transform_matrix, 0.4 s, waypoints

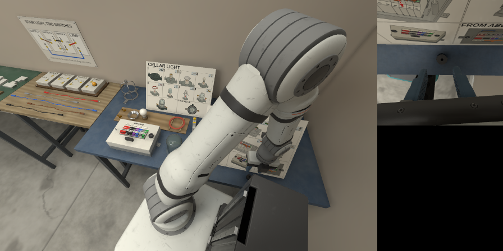R -181 -295 96, 1 0 -100, -95 -32 -1, 41. Base. Head -64 51. Camera -44 82 760, 27 -56 -78, -90 -44 0
matrix: 0.316 -0.949 0.006 -0.181 -0.949 -0.316 0.001 -0.295 0.000 -0.006 -1.000 0.096; gripper: 0.041
base: 0.000 0.000 0.000
head: -1.117 0.898

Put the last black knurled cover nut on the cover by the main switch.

matrix: 0.331 -0.944 0.000 -0.185 -0.944 -0.331 -0.003 -0.293 0.003 0.001 -1.000 0.019
head: -1.116 0.898
